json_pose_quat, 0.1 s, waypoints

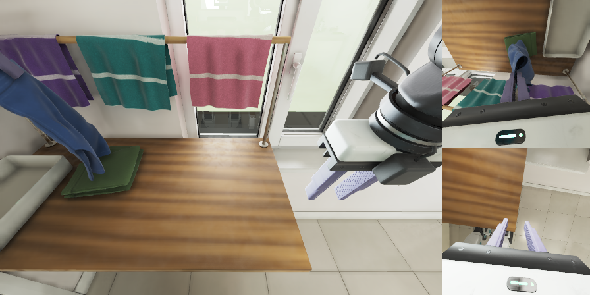R 334 -201 192, 17 0 -98, 0 -100 0, 46. L 509 431 355, 25 -18 -95, -10 97 -21, 6. Base. Head 0 42. Camera 154 0 468, 74 0 -67, 0 -100 0
{"right": {"position": [0.334, -0.201, 0.192], "rotation": [0.001, 0.996, 0.000, 0.087], "gripper": 0.046}, "left": {"position": [0.509, 0.431, 0.355], "rotation": [0.119, -0.062, 0.986, -0.100], "gripper": 0.006}, "base": [0.000, 0.000, 0.000], "head": [0.000, 0.734]}

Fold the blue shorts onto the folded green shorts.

{"right": {"position": [0.333, -0.201, 0.192], "rotation": [-0.002, 0.997, -0.001, 0.083]}, "left": {"position": [0.509, 0.435, 0.365], "rotation": [0.124, -0.061, 0.985, -0.100], "gripper": 0.007}, "head": [-0.002, 0.733]}
